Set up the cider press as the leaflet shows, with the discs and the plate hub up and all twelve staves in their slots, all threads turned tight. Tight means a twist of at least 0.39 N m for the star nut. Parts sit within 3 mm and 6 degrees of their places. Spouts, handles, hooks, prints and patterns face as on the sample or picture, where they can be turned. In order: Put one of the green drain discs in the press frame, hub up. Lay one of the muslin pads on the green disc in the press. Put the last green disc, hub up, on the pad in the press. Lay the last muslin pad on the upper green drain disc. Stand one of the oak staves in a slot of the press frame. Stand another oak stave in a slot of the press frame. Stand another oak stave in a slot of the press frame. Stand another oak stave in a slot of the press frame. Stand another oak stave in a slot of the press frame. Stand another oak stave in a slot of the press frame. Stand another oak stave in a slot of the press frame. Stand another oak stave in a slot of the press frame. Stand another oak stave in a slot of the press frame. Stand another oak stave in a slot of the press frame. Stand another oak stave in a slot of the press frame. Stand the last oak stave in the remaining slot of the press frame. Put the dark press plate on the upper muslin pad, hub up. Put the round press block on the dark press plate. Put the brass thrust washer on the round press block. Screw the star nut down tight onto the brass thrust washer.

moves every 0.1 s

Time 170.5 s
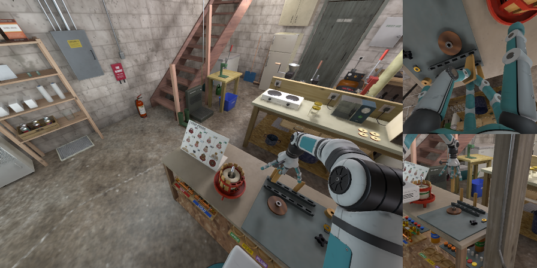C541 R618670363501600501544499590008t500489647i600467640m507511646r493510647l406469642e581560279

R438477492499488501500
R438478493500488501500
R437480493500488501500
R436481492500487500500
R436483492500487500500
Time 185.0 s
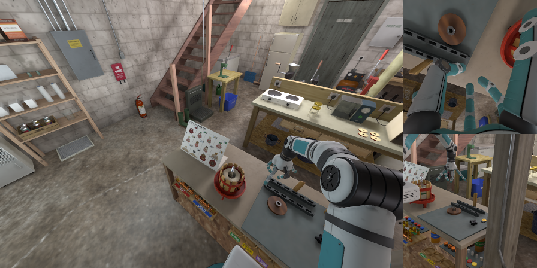C541 R618678364499600499471500596036t500474646i613463629m515521646r485521646l389464631e583565283

R565507496500529499500
R565508497501528499500
R564511496501527499500
R562515496501527499500
R555519497500524500500
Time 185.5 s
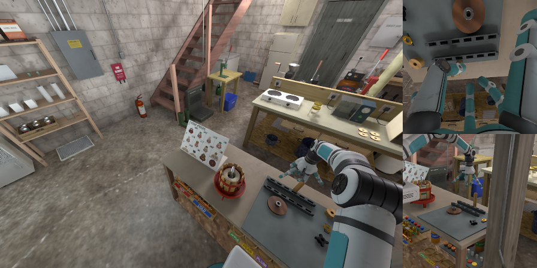C541 R652684363500600500524500597036t500474646i613464630m515521646r485521646l389464631e600580285

R544522497500519500500
R527522498501512499500
R512518498501505499500
R503509499
hold
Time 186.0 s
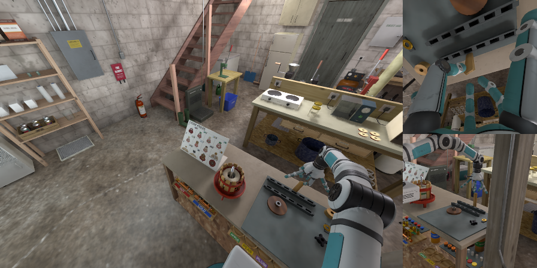C541 R665694362499600500542500591036t500474646i613464630m515521646r485521646l389464631e607595287

hold
hold
R500504498500496500500t500503500m499498500r501498500
R500509497500492499500t500504500m498496500r502496500
R500514498500492499500t500504500
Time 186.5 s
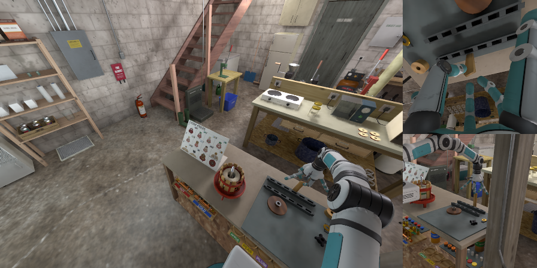C541 R666696362500600500537500593033t500476646i613464630m514520646r485520646l389464631e607595287

R499515498500494500500t500504500m498496500r503496500
R499512498t500504500m497497500r503497500
R500506499t500504500m497497500r503497500
R500502499t500504500m497496500r503496500
Rt500504500m497496500r503496500
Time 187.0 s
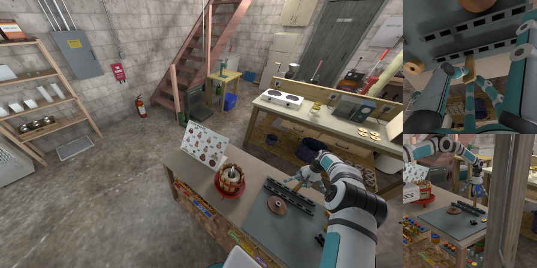C541 R666702362500600500532500595019t500483646i613464630m510514647r490514647l389464631e608599288

R500499498500499500500t500504500m497496500r503496500
Rt500504500m497496500r503496500
Rt500505500m497496500r503496500
R500498498t500505500m497496500r503496500
R500492498t500499500m500499500r503495500
